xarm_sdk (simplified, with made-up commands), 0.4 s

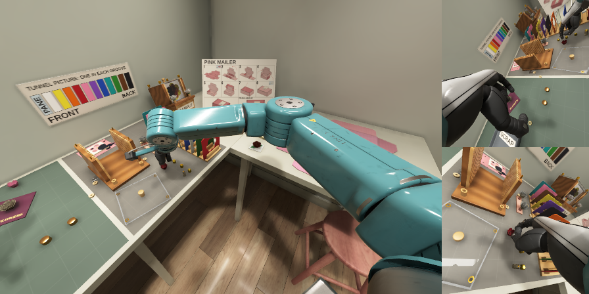R 605 -55 50, -14 1 -99, 99 -5 -14, 0, tips 32 78 94, 28 110 121, 5 41 64. L 506 321 202, 0 0 -100, -97 23 0, 38, tips 15 -11 114, 15 -83 115, 6 -43 74. Base. Head -28 40. Camera 192 -40 459, 68 -36 -64, -47 -88 0
right.set_servo_cartesian([605.3, -55.2, 50.1, -172.0, 0.0, 87.0])
right.set_gripper_position(0)
right.move_thumb(32.5, 78.3, 94.4)
right.move_index(28.5, 109.9, 121.1)
right.move_middle(5.1, 40.5, 64.1)
left.set_servo_cartesian([505.8, 320.5, 202.3, -180.0, 0.0, -103.1])
left.set_gripper_position(335)
left.move_thumb(15.0, -10.5, 113.9)
left.move_index(14.9, -83.2, 115.2)
left.move_middle(6.1, -43.5, 74.1)
base.move(0.0, 0.0, 0.0)
head.move(-28.0, 40.0)

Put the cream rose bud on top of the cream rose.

right.set_servo_cartesian([605.2, -55.2, 50.0, -172.0, 0.0, 87.0])
right.set_gripper_position(528)
right.move_thumb(18.6, -9.9, 124.2)
right.move_index(17.0, 104.3, 123.9)
right.move_middle(6.3, 42.6, 73.4)
left.set_servo_cartesian([505.8, 320.4, 202.3, -180.0, 0.0, -103.1])
left.set_gripper_position(333)
left.move_thumb(14.9, -10.5, 113.9)
left.move_index(14.6, -83.2, 115.6)
left.move_middle(6.1, -43.5, 73.4)
base.move(-0.1, 0.2, 0.0)
